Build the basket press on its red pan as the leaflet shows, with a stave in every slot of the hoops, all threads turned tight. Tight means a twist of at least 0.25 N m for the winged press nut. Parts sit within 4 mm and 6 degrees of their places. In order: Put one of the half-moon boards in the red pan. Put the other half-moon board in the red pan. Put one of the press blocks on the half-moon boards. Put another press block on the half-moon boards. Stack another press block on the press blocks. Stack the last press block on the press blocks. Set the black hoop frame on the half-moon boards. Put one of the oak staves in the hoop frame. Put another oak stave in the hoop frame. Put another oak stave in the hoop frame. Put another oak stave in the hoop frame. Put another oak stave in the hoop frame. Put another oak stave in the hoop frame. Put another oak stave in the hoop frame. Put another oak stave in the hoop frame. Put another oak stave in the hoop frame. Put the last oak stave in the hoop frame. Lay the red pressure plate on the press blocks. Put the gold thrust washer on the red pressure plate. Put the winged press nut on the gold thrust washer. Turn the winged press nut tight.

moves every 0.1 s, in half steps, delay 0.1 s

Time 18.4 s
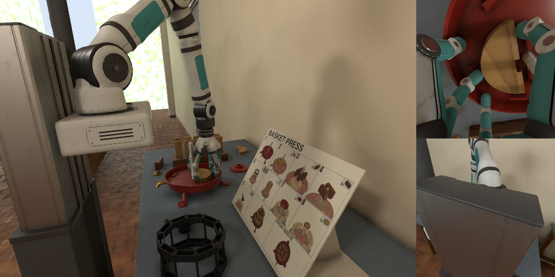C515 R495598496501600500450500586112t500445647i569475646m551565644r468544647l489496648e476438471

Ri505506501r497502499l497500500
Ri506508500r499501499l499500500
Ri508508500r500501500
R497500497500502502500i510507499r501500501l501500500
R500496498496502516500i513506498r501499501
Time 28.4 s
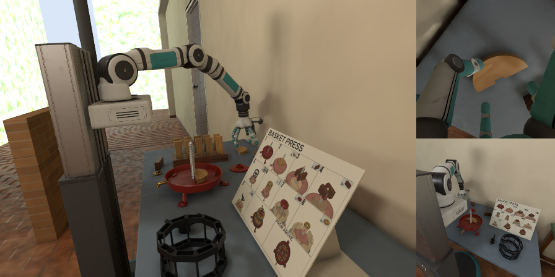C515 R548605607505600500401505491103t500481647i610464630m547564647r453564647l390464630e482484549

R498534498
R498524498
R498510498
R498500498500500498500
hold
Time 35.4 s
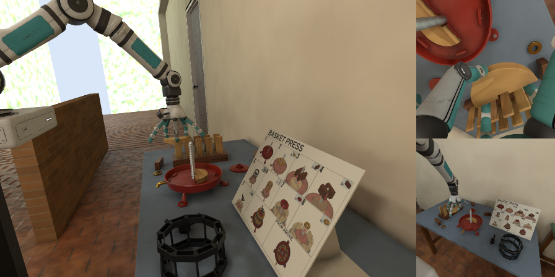C515 R462567519501600494484506599086t500492646i610464630m542558646r458559646l390464630e397440475

hold
hold
hold
R473502494500512500500
R443508487500528500500
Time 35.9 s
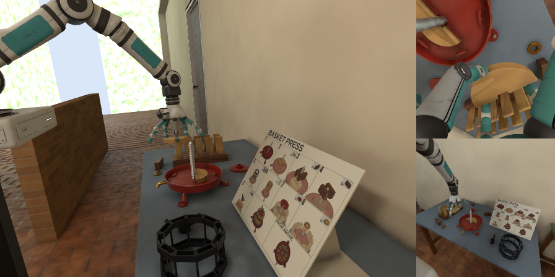C515 R459568518501600494488506599086t500492646i610464630m542558646r458559646l390464630e396439474

R419514477500546500500
R409520469500560500500
R418524463502568500500
R439526455502572500500
R467526449500572502500
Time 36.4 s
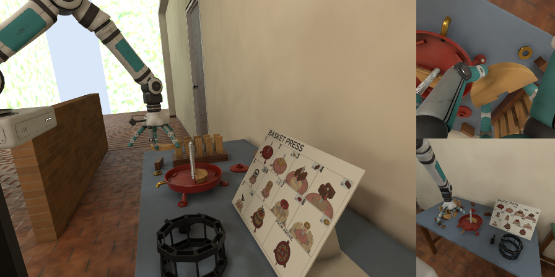C515 R437575508498600495550505587086t500492646i610464630m542558646r458559646l390464630e390432472

R492526445500572502500
R522528439502572500500
R544530434502572500500
R564532435500566500500
R571534441500556500500
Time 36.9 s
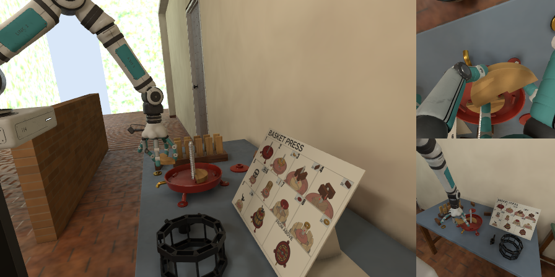C515 R448584492494600498593506537086t500492646i610464630m542558646r458559646l390464630e399436466

R557532458500538500500
R537528474500522500500
R517516488500510498500
hold
hold
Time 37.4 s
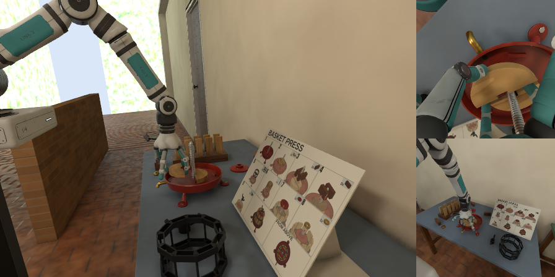C515 R455589487494600499597506522086t500492646i610464630m542558646r458559646l390464630e406443463

R508504502
R519516505500500498500
R518528502
R508532500500502498500
R502528499
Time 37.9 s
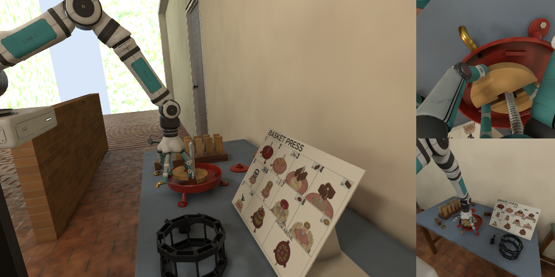C515 R459596488495600499598505522086t500492646i610464630m542558646r458559646l390464630e409448464

R499520498
R500510498
hold
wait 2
Rt500495500m503504500r497504500
Rt500491500m504505500r496505500
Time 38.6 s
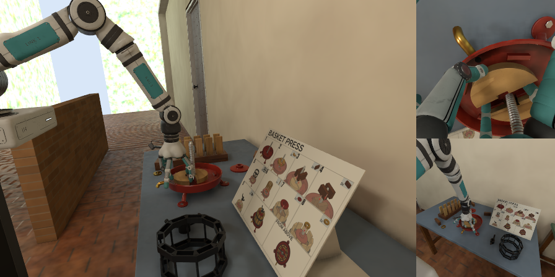C515 R459598488495600499598505522087t500492646i610464630m542559646r458560646l390464630e410451464

Rm504505500r496506500
Rt500493500m503504500r497504500
Rt500500501m501501500r499500500
hold
Rt500503501m499499500r501498500
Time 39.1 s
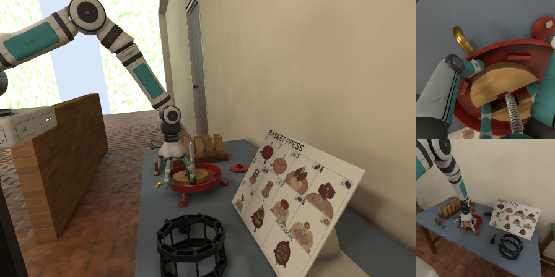C515 R459598488495600499598505522100t500484647i610464630m546564646r454564646l390464630e410451464

hold
hold
hold
R494492499505500477500
R492486498510500457500
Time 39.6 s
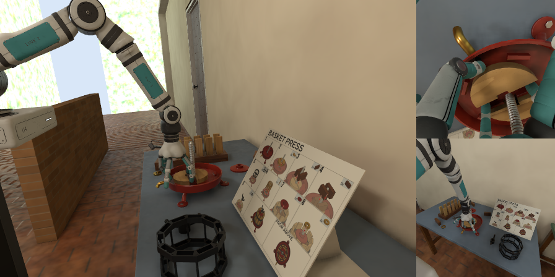C515 R459597488507600502597493521097t500486647i610464630m546563646r455563646l390464630e409448464

R498486500508500467500
R510492502
R518498502
R520500503
R520498503
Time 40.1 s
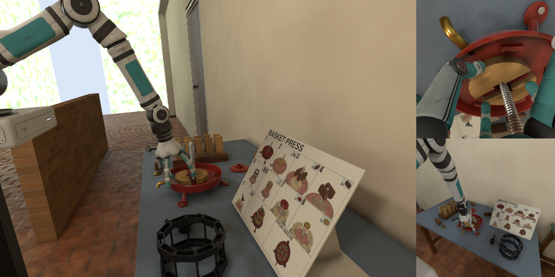C515 R463596489516599504596483521097t500486647i610464630m546563646r455563646l390464630e407446465

R516498502t500500499
R510498500
hold
R495496497
R491496496
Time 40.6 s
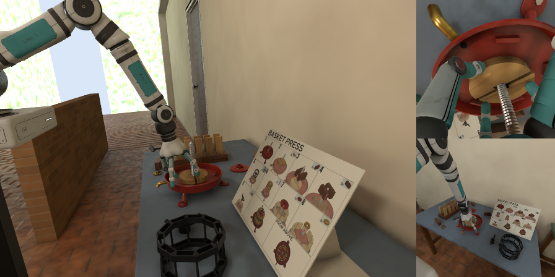C515 R465596490516599504596483521097t500486646i610464630m546563646r455563646l390464630e408446464

R492498498t500500501
hold
hold
hold
R499468498
R493436496500496498500
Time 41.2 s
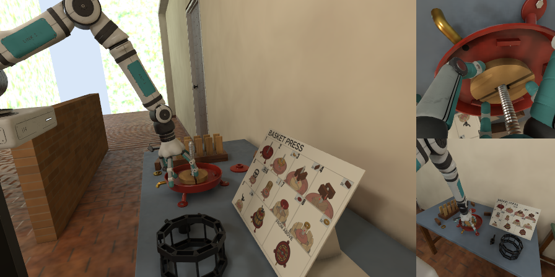C515 R464596490516599504596483521097t500486647i610464630m546563646r455563646l390464630e406444464

R472414498500486498500
R445410500500476500500
R419422502502460499500
R401442504503448497500
R400462506501446496500
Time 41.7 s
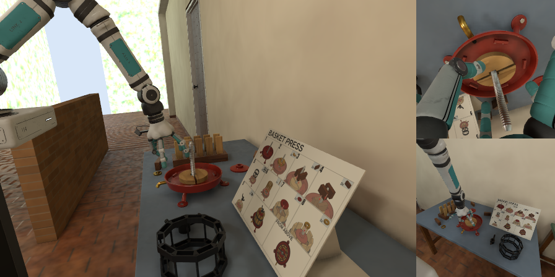C515 R450574490517598509588480544097t500486647i610464630m546563646r455563646l390464630e389425459

R409476510502446499500
R417484514502448499500
R427490516502450499500
R434496520504450499500
R437498522504448499500
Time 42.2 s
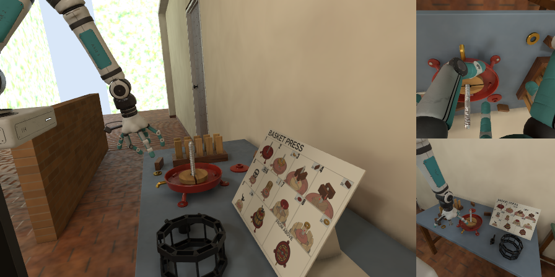C515 R425569495513597520552477582097t500486647i610464630m546563646r455563646l390464630e379417457

R443500526504446499500
R446502531504444501500
R450504540504438501500
R453508553506428499500
R463512563508424500500
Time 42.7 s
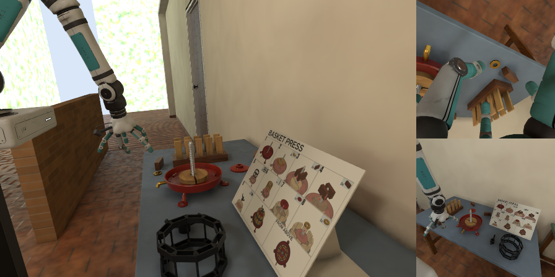C515 R410571507499596527498473596097t500486647i610464630m546563646r455563646l390464630e377418462

R476514570508424502500
R490512578505422503500
R503512585505422503500
R515514594507424506500
R528514601505426505500
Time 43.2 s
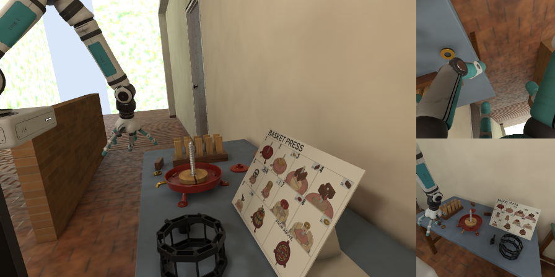C515 R407574527479595524439468573097t500486647i610464630m546563646r455563646l390464630e384430476

R539516599505430505500
R542520592505438505500
R544524584503446503500
R541528573504456501500
R538534564503464503500
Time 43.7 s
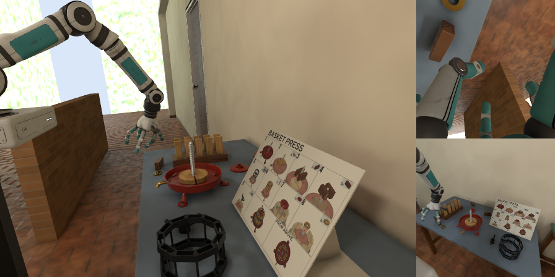C515 R419582554463593507410462521097t500486647i610464630m546563646r455563646l390464630e392455492

R533538553501470502500
R523544534502480500500
R512538517502490499500
R505518505
hold
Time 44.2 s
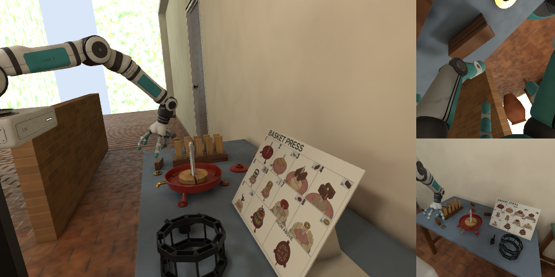C515 R425592563461592501408461505097t500486647i610464630m546563646r455563646l390464630e396475498

hold
hold
hold
Rt500494500i497501503m502502501r498502501l503501503
Rt500492498i490503508m506508497r493509497l510503508
Rt500492498i487504509m509512495r491512495l513504509
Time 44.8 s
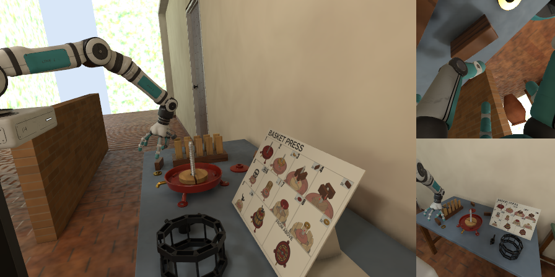C515 R425592563461592502408461505101t500483647i610465631m547564647r453564647l390464631e396474498

Rt500491499i487504509m509512495r491512495l513504509
Rt500487501i487504508m509512494r491512494l513504508
Rt500485501i486504507m508511493r492511493l514505507
Rt500485501i486505506m508511492r492511492l514505506
Rt500484501i486505506r493509494l514505506
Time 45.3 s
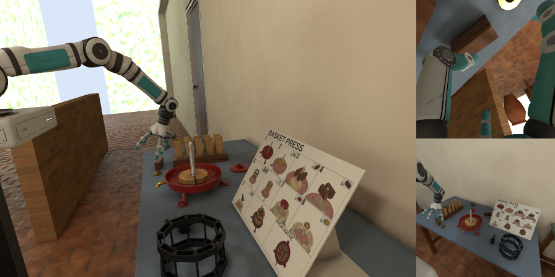C515 R425592563461592502408461505141t500466646i590471644m559581639r441582639l410471644e396474498

Rt500483501i486505505m504506497l514504505
Rt500488500i488504503m503504498r497504497l512504503
Rt500496499m503504498r497504497
Rt500502497i495502500m503504497r497504496l506502500
Rt500498498i499500499m503504497l501500499
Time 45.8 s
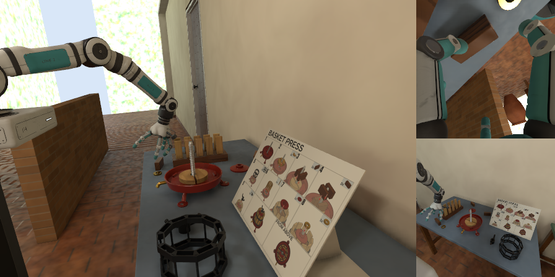C515 R425592563461592502408461505158t500449646i572477649m566590633r434591632l428477649e396474498

Rt500503498i495501500m503504497r498503497l505502500
Rt500503499i494502500m503503497r498503497l506502500
Ri494502500l507502500
Ri494502499r498503497l506502499
Ri495502499l505501499
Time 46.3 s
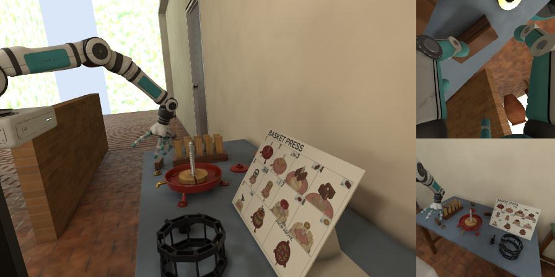C515 R425592563461592502408461505158t500452644i566479649m569594630r434591632l435479649e396474498

Ri495502499m500501499l505502499
Rt500499500i495502499r498503497l505502499
Rt500499501i495501499l505502499
Ri496501499
hold
hold
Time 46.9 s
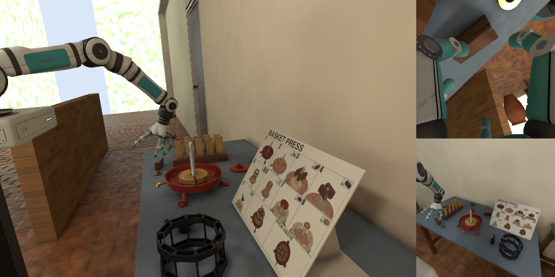C515 R425592563461592502408461505158t500452645i557482647m568593630r433592632l443482647e396474498

R498516500t500499501
R500534500t500499500
R500542498501500502500
R499542498
R499534496
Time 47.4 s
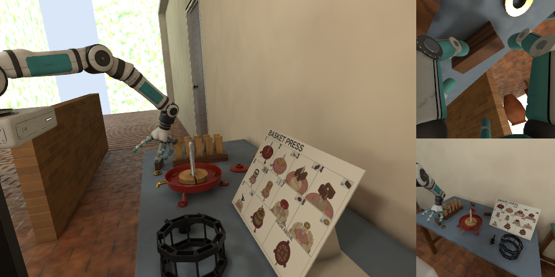C515 R425602563460592502408460505158t500451645i557482647m568593630r433592632l443482647e397483499

R499522498
R499510498
hold
hold
Ri490503500m501501499r498503498l510503500
hold
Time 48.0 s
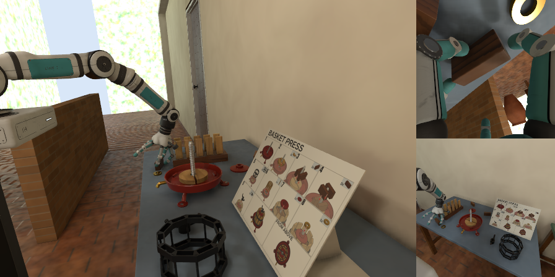C515 R425604563460592502408460505158t500451645i553483647m568594630r432594630l447483647e397485499

hold
Ri495502500m501501499
Ri493502499l506501499
Ri491503499l509502499
Ri488503498l511502498
